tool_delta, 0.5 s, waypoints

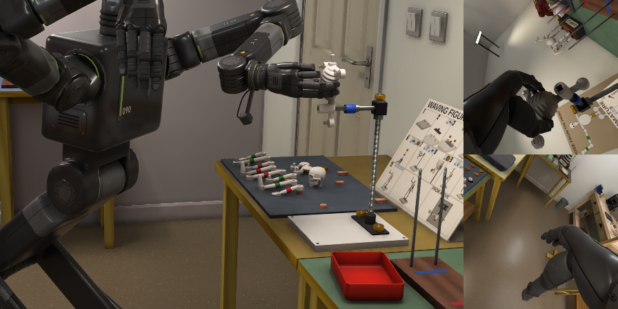R -123 189 1206, 0 100 0, 9 0 -100, 96, tips 15 -12 123, 21 106 124, 4 106 125, -13 107 122, -28 104 102. L 225 270 1672, 98 -2 22, -22 1 98, 51, tips 14 -14 124, 24 -79 125, 6 -82 125, -10 -43 56, -22 -41 51. Base. Camera 617, 1 25 97, 100 -3 0

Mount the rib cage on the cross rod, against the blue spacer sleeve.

R500500500500500500500 L500500512500500500485t502466491i498516498m500519495r500500500l501501501 B500500500
